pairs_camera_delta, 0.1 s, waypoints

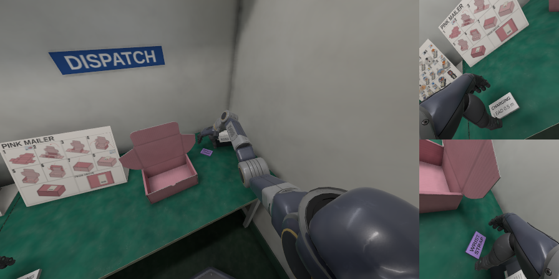R -16 29 849, -1 76 65, -91 -27 30, 90, tips 15 -6 125, 21 100 126, 4 99 125, -13 99 122, -27 96 106. L -607 413 400, 0 75 67, 41 61 -68, 80, tips 15 1 125, 21 -94 126, 4 -94 125, -12 -95 122, -28 -96 107. Base. Camera 1455, 0 -76 -65

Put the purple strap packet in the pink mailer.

R: position x=-3 y=+2 z=+5 rotation rx=+0.4 ry=-0.1 rz=+0.1 grip=+6 thumb thumb_x=+0 thumb_y=-5 thumb_z=-1 index index_x=+0 index_y=+4 index_z=-1 middle middle_x=+0 middle_y=+5 middle_z=+0 ring ring_x=+0 ring_y=+3 ring_z=+0 little little_x=+0 little_y=+4 little_z=-1 | L: position x=-2 y=+7 z=+3 rotation rx=-0.3 ry=-0.7 rz=-0.2 grip=-1 thumb thumb_x=+0 thumb_y=+0 thumb_z=+0 index index_x=+0 index_y=+1 index_z=+0 middle middle_x=+0 middle_y=+0 middle_z=+0 ring ring_x=+0 ring_y=+0 ring_z=+0 little little_x=+0 little_y=+0 little_z=+0 | base forward=+0 left=+0 turn_left=+0.0
